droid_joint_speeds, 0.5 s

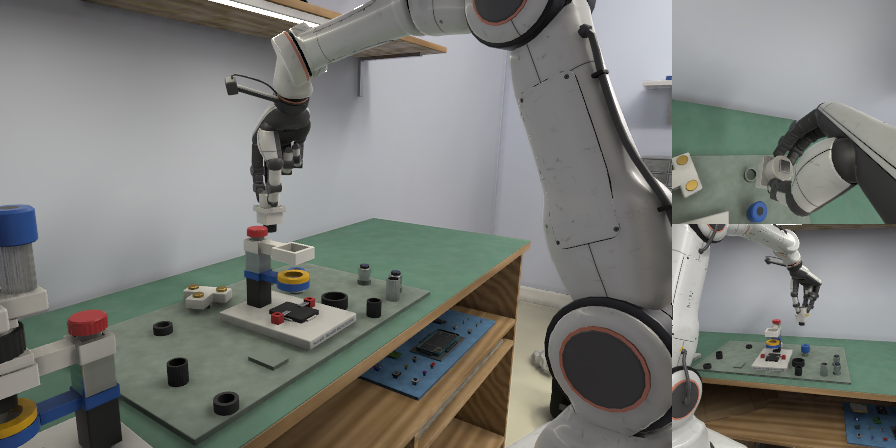R joints -3 16 81 -28 55 10, 744 24 215, 1 1 -100, 97 -25 1, 31, tips 21 41 176, 34 93 178, 8 93 178, -14 58 81, -31 59 73. Torso joints 328. Base. Camera -117 462 359, 80 -56 -21, -57 -82 1

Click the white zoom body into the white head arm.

[-0.23, -0.16, 0.07, -0.66, 0.53, 0.83, 0.88, -0.001, -0.005, 0.003, 0.000, 0.002, 0.000, 0.001, 0.004, 0.002, 0.001, 0.004, -0.003, -0.001, 0.002, -0.001, 0.000, 0.000, 0.000, 0.000]
